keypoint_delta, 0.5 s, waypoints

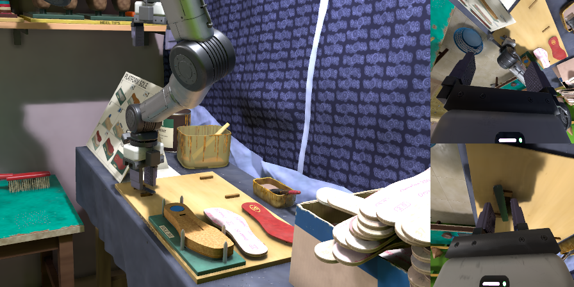R -166 454 1193, 0 100 0, 69 0 72, 32. L -156 105 1303, 0 100 0, 88 0 -48, 94. Camera 493, 1 27 96, 100 -5 0

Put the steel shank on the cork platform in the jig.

R500506500517501517485501483 L500500500
